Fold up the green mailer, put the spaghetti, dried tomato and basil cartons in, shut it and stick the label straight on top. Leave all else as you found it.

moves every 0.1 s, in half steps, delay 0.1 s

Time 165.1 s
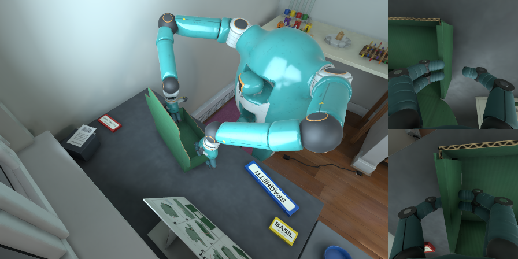C551 R472701435494600508551510415014t500485629i512516629m488516630e470608495 L511692367488598518552521417030t500524630i512477631m488477631e574597327

Li500496502
R501500497
R499498498
hold
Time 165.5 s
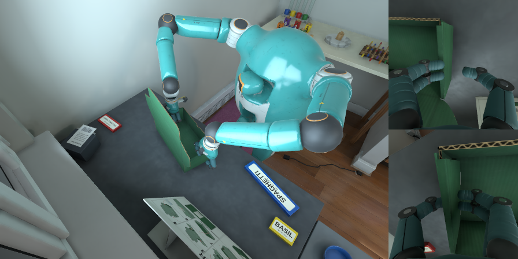C551 R472701435494600508551510415012t500486628i512515629m488515629e470608495 L511692367488598518552521417030t500524630i512477631m488477631e574597327

R499498498t500512494i500491497m500491497
R500498500
R500498500
R499498498
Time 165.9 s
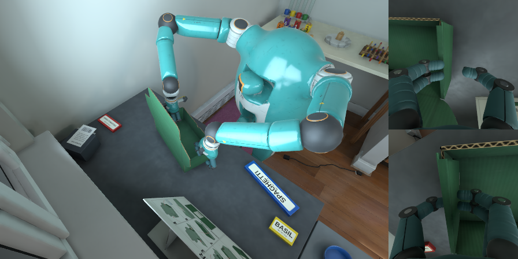C551 R471701435494600508551510415009t500487628i512513629m488513630e470608495 L511692367488598518552521417030t500524630i512477630m488477631e574597327

R499496498t500512493i500491496m500491496
R499496498 Li500496503
R499498498t500511494i500492496m500492496
Rt500511494i500492496m500492496
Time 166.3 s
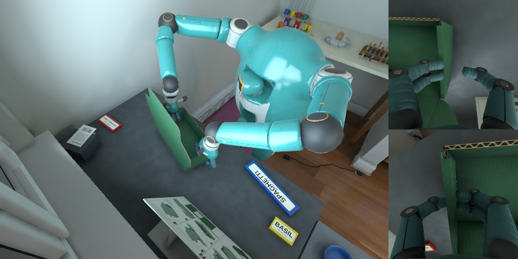C551 R471700435494599508551510415005t500489628i512511629m488511629e470608496 L511692367487598517552521417030t500524630i512477630m488477630e574597327

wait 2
R501502497
R501506497
R501510497 Li500495503
R501510497
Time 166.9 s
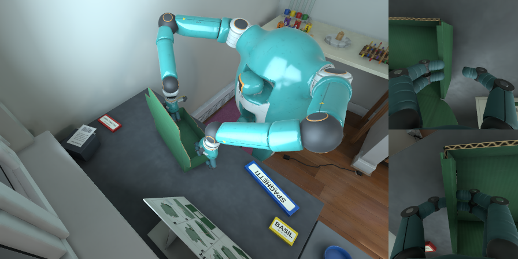C551 R471701436494599508551510415005t500490628i512511629m488511630e470608496 L511692367488598518552521417030t500524630i512477631m488477631e574597327

R501510497
R501510497
R501510497
R501512497 Lm500500502
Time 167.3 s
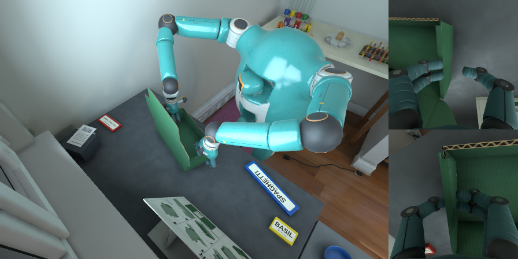C551 R471703436494599508551510415005t500490628i512511629m488511629e470609496 L511691367487598518552522417031t500524630i512476631m488476631e574597327

R501516497502500499500 Li500497502
R501518497
R501522497 Lm500500501
R501524497
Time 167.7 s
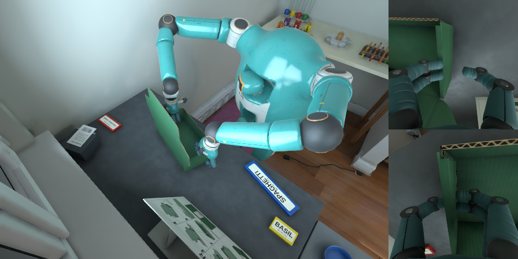C551 R471703436494599508551510415005t500489627i512511628m488511629e470610495 L511691367487598518552522417031t500524629i512476631m488476631e574597327

Li500498502m500501501
hold
hold
R500520500
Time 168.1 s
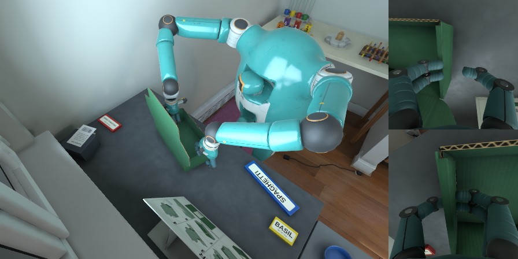C551 R471704435494599508551510415005t500488627i512511627m488511628e470610495 L511692367487598518552522417031t500524629i512476631m488476631e574597327

Rt500510496i500493498m500493498 L502512499t500502500i500496502m500499501
R501518497t500504498i500497499m500497499
R501516497t500499500i500501500m500501500 L501510502m500498501
R501512497t500498500i500502500m500502500 L501506502
R501502497t500497500i500504500m500504500 L501500502i500496503m500498502
R501492497t500497500i500505500m500505500 L501496502
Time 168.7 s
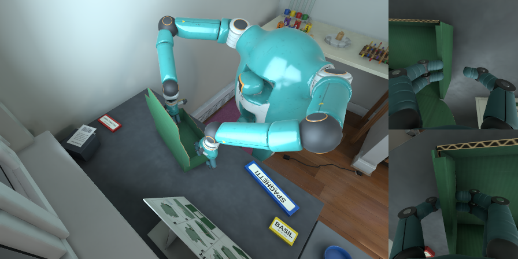C551 R471706435495599509551510415008t500486627i512511627m488511628e470611495 L511692367488598518552521417033t500526629i512476630m488476630e574597327

R502486499t500490502i500511502m500511502 L501490502i500496502
R500476500t500488502i500510502m500510502 L501478502m500500499
R500462500t500491502i500508502m500508502e502472505 L500462500i500501499
R501444502t500496501i500505502e505462511 L500444500i500503498
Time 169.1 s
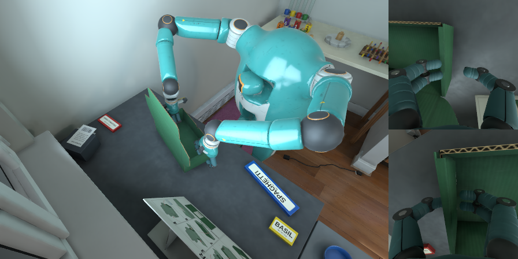C551 R471702435494599509551510415026t500477628i512520629m488520629e470609495 L511689368488598517552520417036t500526629i512472633m488474632e575595327

R502430505m500503501e508460518 L503430501
R504416505e511456524 L505416502
R505412506e511456524 L507412501
R502440505e507470516 L507440501
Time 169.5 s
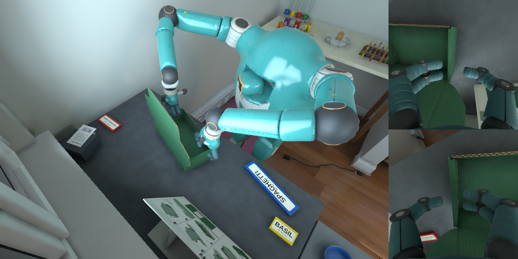C551 R472687436494599508551510415034t500473629i512525631m488524630e472600499 L512673368488598517552521417034t500526629i512474631m488475631e579587327

R501478502 L502476499
R500498500
hold
R500502500
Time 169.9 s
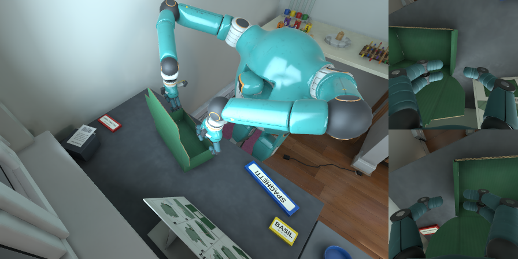C551 R472679436494599509551510415035t500473629i512525631m488525630e473596501 L513665368488598517552521417034t500526629i512475631m488475631e582583327

hold
Lt500501501i500499501m500499501
Lt500508508i500491508m500491508
Lt500524516i500474516m500474516
Lt500540515i500461515m500461515
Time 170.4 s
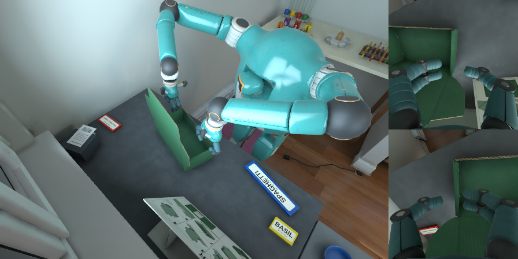C551 R472679436494599509551510415035t500473629i512525631m488525630e473596501 L513665368489598517552521417044t500531634i512469636m488470636e582583327

Lt500539508i500466508m500466508
Lt500525501
Lt500512499i500488499m500488499
Lt500504499i500494499
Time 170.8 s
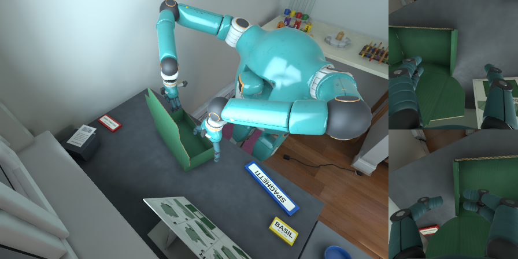C551 R472679436494599509551510415035t500473629i512525631m488525630e473596501 L513665368489598517552521417124t500573646i512431648m488431647e582583327

hold
R501502508 L513506494500492500500t500493500i500507500m500507500
R508502527 L543518479498472496500t500488500i500512500m500512500
R514502546 L570526465497454493500e552484484
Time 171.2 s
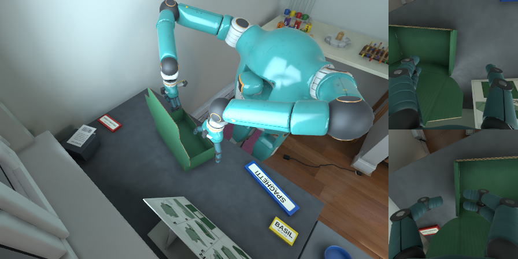C551 R472679438495599509551510415035t500473629i512525631m488525630e473596502 L515666367488598516556520420123t500571646i512431647m488430647e583583327

R516500552 L581530462497448493500t500491499i500510499m500510499e558486483
R515500553 L581530462497446493500t500493499i500510499m500510499e560492482
R515504553 L579532461499446492500t500494500i500511500m500511500e558498483
R514502551 L579530461499448492500t500494500i500505500m500510500e561500484
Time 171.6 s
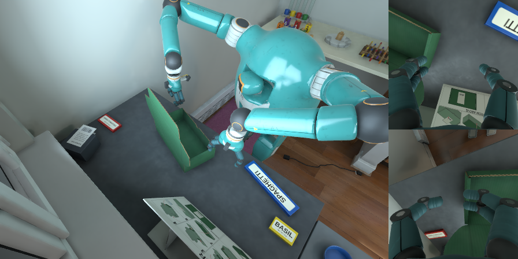C551 R476679449494599509551510415035t500473629i512525631m488525630e475595512 L532673359488599510583515447097t500559646i512445647m488444647e595581323

R516500550 L579530461498448490500t500493500i500505500m500505500e559506485
R516500550 L579530461496448491500t500492500i500504500m500504500e556508488
R514502551 L581532460496448491500t500500501i500504500m500503500e561510488
R514504551 L579532461498446490500t500502500i500502500m500501500e570524484
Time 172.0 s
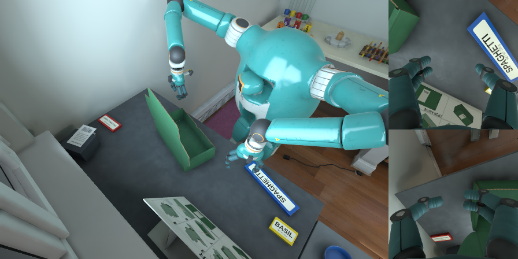C551 R479679460494599509551510415035t500473629i512525631m488525630e480594522 L549680350491600505598509482083t500551646i512451647m488451647e608582319

R513500544 L578528459497446493500t500498499e578530487
R513500538 L577530461497450493500t500497499i500503500m500503500e573530492
R512502536 L569530467499456492500t500488500i500509500m500509500e564530496
R508502532 L551522473499466492500t500498500i500501500m500501500e549526498
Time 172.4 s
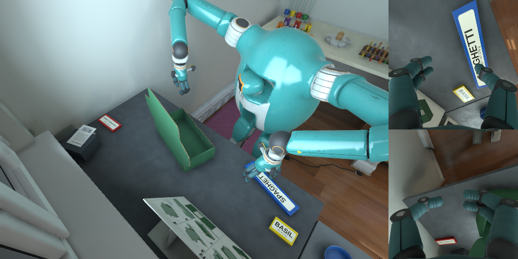C551 R482680469494599509551510415035t500473629i512525631m488525630e485594532 L566687342496600501598503520080t500550645i512453647m488453647e624587317

R503498516 L524506485498482496500i500498500m500497500e524510500
L507504497
hold
hold
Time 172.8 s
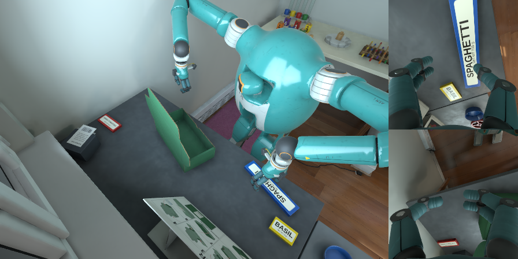C551 R483680472494599509551511415035t500473629i512525631m488525630e487594536 L571688339499600500595501532078t500548646i512453647m488453647e630591317

Li500499500
hold
B502496508
B506489523
B511481541
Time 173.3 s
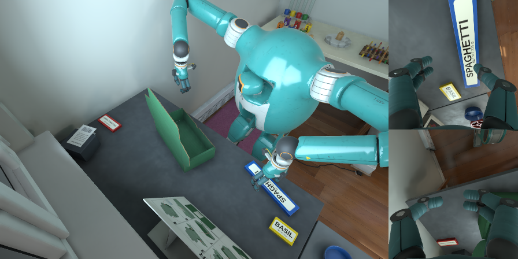C551 R482679471494599509553511416035t500473629i512525631m488525630e486594535 L572688339499600500594501533079t500548645i512453647m488452647e631590317

B515475554
B517472561
B516472561
B514475554
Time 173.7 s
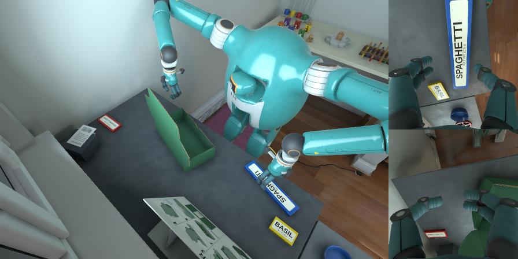C551 R467680457493599508566511425035t500473629i512525631m488525630e464594523 L578688342499600500588501548079t500548645i512453647m488452647e639590329

B511481541
B506490523
hold
hold
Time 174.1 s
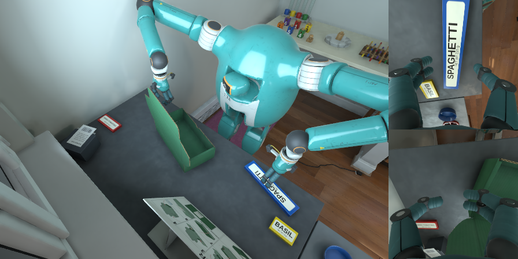C551 R459680448492599507573510433035t500473629i512525631m488525630e447594510 L581688345499600500582501557079t500549645i512453647m488452647e645590340

hold
hold
hold
hold
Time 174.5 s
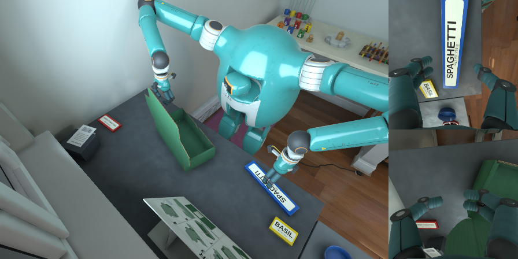C551 R460680448492599507573511432035t500473629i512525631m488525630e447594510 L582688344499600500583501556079t500549645i512453647m488452647e645590339

hold
L498500501
L496498500
L496498500
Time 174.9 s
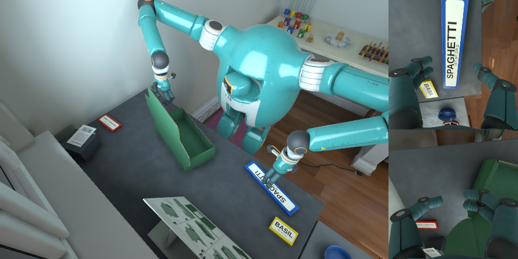C551 R460680448492599507573511432035t500473629i512525631m488525630e447594510 L581688344499600500583501556079t500549645i512453647m488452647e645590339

hold
hold
hold
L500534500
L500566500
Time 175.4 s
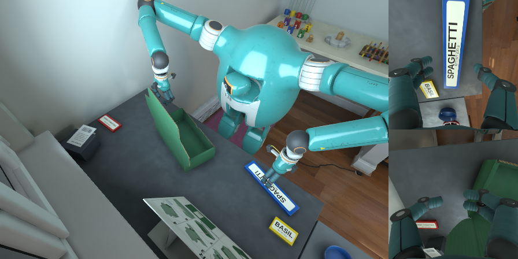C551 R460680448492599507573511432035t500473629i512525631m488525630e447594510 L581688344499600500583501556079t500549645i512453647m488452647e644590339

L502568499
L501550497
L500540500
L501536502
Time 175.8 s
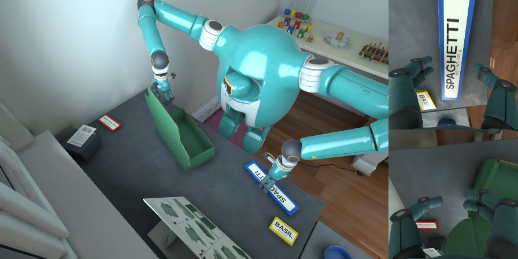C551 R460680448492599507573511432035t500473629i512525631m488525630e447594510 L581701344499600500583501556079t500549645i512453647m488452647e639595335

L500522500
hold
L500500500
hold
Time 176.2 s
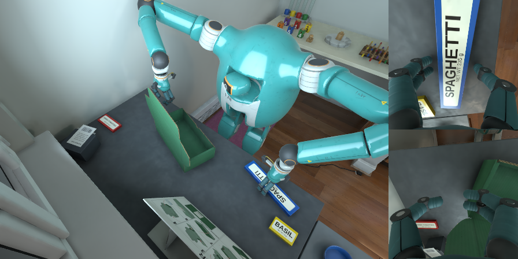C551 R460680448492599507573511432035t500473629i512525631m488525630e447594510 L581706344499600500583501556079t500549645i512453647m488452647e636598334

Lt500496500i500504500m500504500
Lt500495500i500505500m500505500
Li500505500m500505500
Lt500497500i500505500m500505500
Lt500496500i500505500m500505500
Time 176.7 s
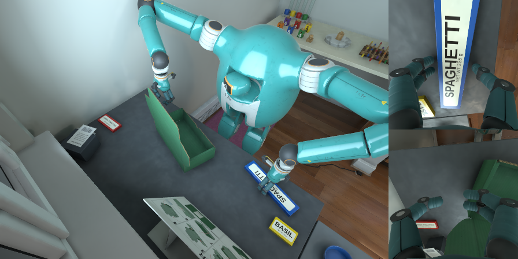C551 R460680448492599507573511432035t500473629i512525631m488525630e447594510 L581706344499600500583501556071t500545645i512457647m488456647e636598334

Lt500496500i500505500m500505500
Lt500495500i500505500m500505500
Lt500495500i500505500m500505500
Lt500495500i500505500m500505500
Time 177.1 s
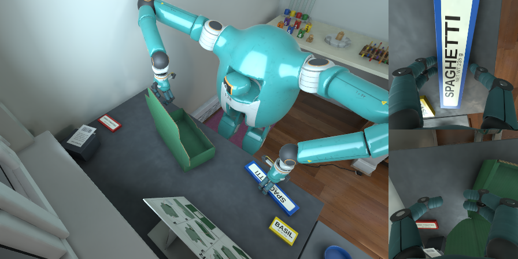C551 R460680448492599507573511432035t500473629i512525631m488525630e447594510 L581706344499600500583501556061t500540645i512462647m488462647e636598334

Lt500495500i500505500m500505500
Lt500495500i500501500m500501500
Lt500499500
Lt500495499i500504499m500504499
Lt500490498i500509499m500509499
Lt500487497i500512498m500512498
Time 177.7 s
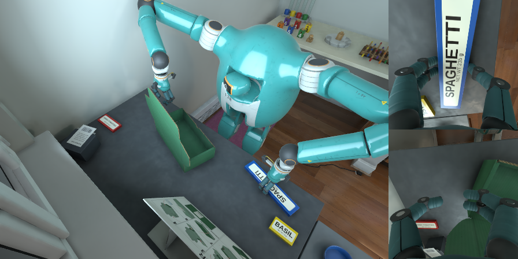C551 R460680448492599507573511432035t500473629i512525631m488525630e447594510 L581706344499600500583501556051t500534645i512466647m488466646e636598334

hold
Lt500486497i500511498m500511498
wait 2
L500488500
L500474500
L498456501
L498444501
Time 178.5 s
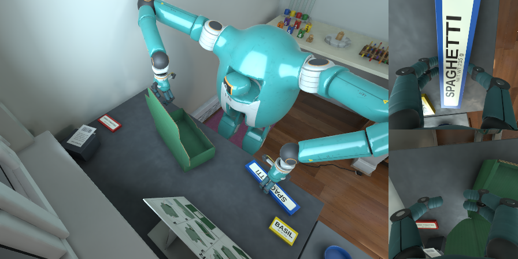C551 R460680448492599507573511432035t500473629i512525631m488525630e447594510 L581703344499600500583501556049t500534645i512467647m488467646e638597334

L500458500
hold
hold
hold
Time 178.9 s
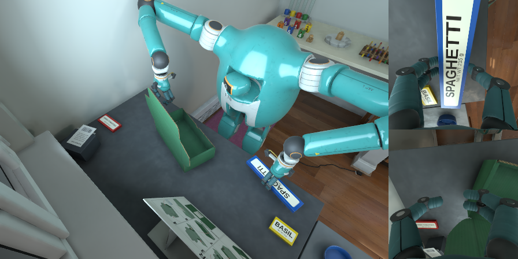C551 R460680448492599507573511432035t500473629i512525631m488525630e447594510 L581695344499600500583501556049t500534645i512467647m488467646e642594337

R500498500 L469480525
R500494500 L437460550500502500500
R498494501 L418456561
R498496501 L415466560e396480483
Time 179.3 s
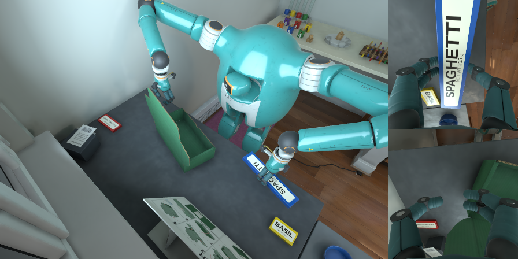C551 R460679448492599507573511432035t500473629i512525631m488525630e447594511 L575692349499600500583501556049t500534645i512467647m488467646e636592335

R500494500 L414472558e390478490
R502494499 L413472556e392482498
R500494500 L411474557e394486503
R501498502 L411478557e393490510
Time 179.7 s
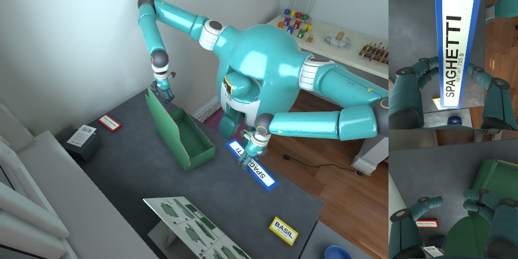C551 R460678448492599507573511432035t500473629i512525631m488525630e448593511 L556685362499600500583501556049t500534645i512467647m488467646e613588332

R500494500 L411478555501502502500e397490519
R500492500 L408478554e402490526
R500494500 L411482555e404498530
R500494500 L411482555e408500534
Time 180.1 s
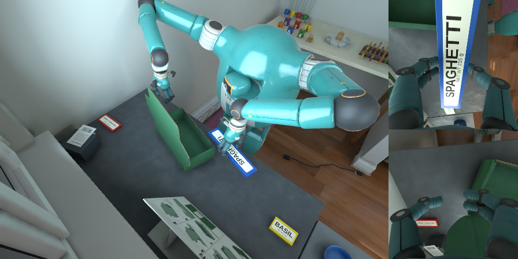C551 R460677448492599507573511432035t500473629i512525631m488525630e448593511 L537680374499600500584501555049t500534645i512467647m488467646e590586336

R500494500 L410484553e412504539
R500492500 L407484552e417504545
L408490554e419510549
R501496502 L408494554500502500500e422514552
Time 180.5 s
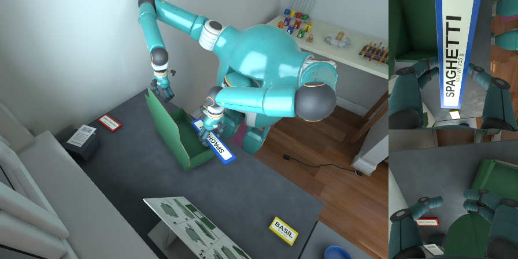C551 R460675448492599507573511432035t500473629i512525631m488525630e448593512 L517677385499600500584501555049t500534645i512467647m488467646e570587345

R500496500 L407498552e424520556
R500492500 L408500550e431524557
R500494500 L417508544e439528555
R500494500 L430514535501502502500e450528551
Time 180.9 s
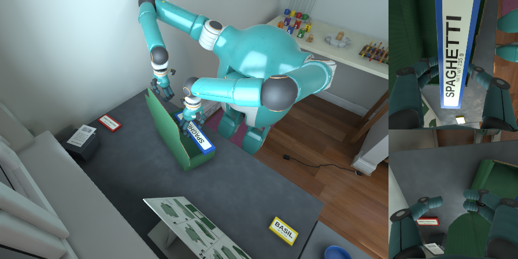C551 R460674448492599507573511432035t500473629i512525631m488525630e448593512 L497677397499600500584500554049t500534645i512467647m488467646e554591357

L459510521
L486502508
hold
hold
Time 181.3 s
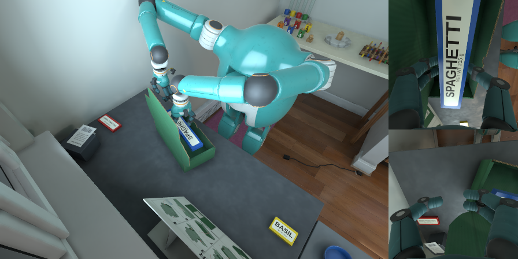C551 R460673448492599507573510432035t500473629i512525631m488525630e448592512 L487679402499600501584500554049t500534645i512467647m488467646e547595364

hold
hold
L499498498
L499496498
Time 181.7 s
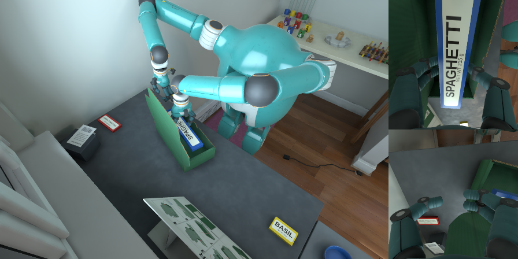C551 R460674448492599507573511432035t500473629i512525631m488525630e448592512 L487679402499600501584501554049t500534645i512467647m488467646e547595364

hold
hold
hold
L500526500
L500554500
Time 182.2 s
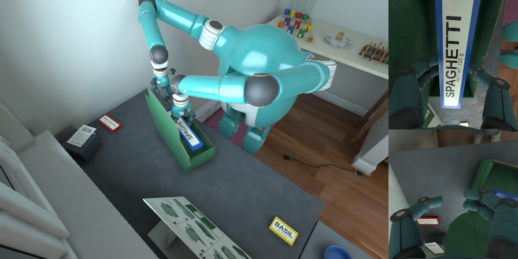C551 R460674448492599507573511432035t500473629i512525631m488525630e448592512 L487678401499600501584501554049t500534645i512467647m488467646e547595364

L500570500
L498570501
L500570500e488540508
L500566500e491536509
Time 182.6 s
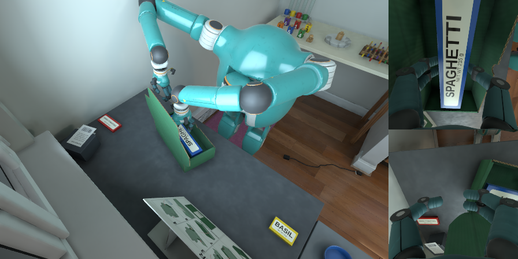C551 R460674448492599507573511432035t500473629i512525631m488525630e448592512 L487692401499600501584501554049t500534645i512467647m488467646e545604364

L500540500
hold
hold
hold
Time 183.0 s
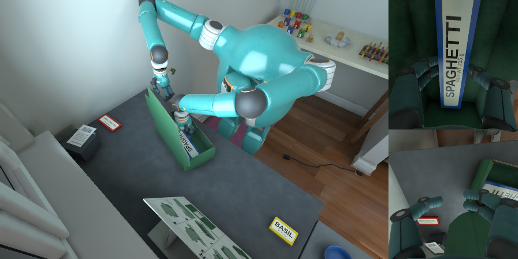C551 R460673448492599507573511432035t500473629i512525631m488525630e448592512 L487701401499600501584501554049t500534645i512467647m488467646e543609366

L500498500
hold
L500502500
L500506500
L500510500
L500508500
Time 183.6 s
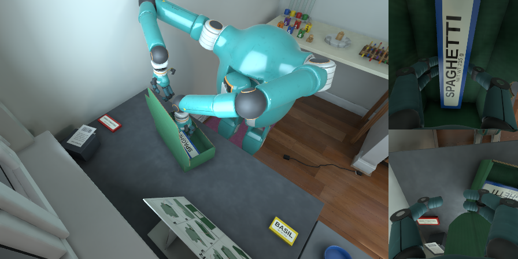C551 R460674448492599507573511432035t500473629i512525631m488525630e448592512 L487702401499600501584501554049t500534645i512467647m488467646e543610366

L500508500
L500508500
L500510500
L500508500
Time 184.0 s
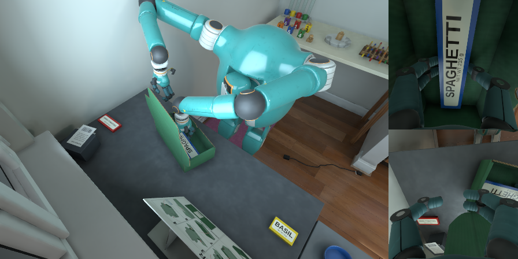C551 R460673448492599507573511432035t500473629i512525631m488525630e448592512 L487704401499600500584501554049t500534645i512467647m488467646e543611366

L500498500
hold
hold
hold
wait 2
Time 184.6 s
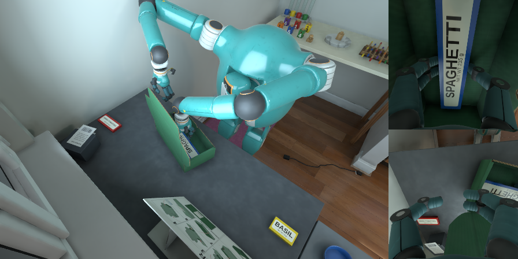C551 R460673448492599507573511432035t500473629i512525631m488525630e448592512 L487705401499600500584501554049t500534645i512467646m488467646e543612366

L500500500t500488498i500509499m500509499
Lt500495499i500504499m500504499
Lt500501500i500499500m500499500
Lt500502500i500498500m500498500
Lt500503500i500497500m500497500
Lt500504500i500496500m500496500
Lt500506500i500494500m500494500
hold
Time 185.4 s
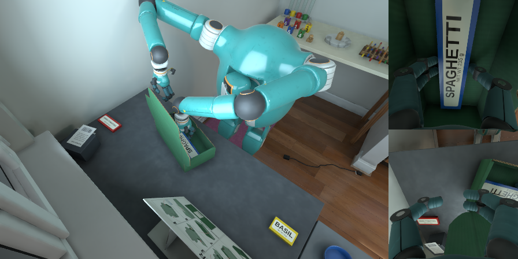C551 R460674448492599507573511432035t500473629i512525631m488525630e448592512 L487705401499600500584501554058t500538645i512463647m488463646e543612366

hold
Li500498500
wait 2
L500476500
L500450500
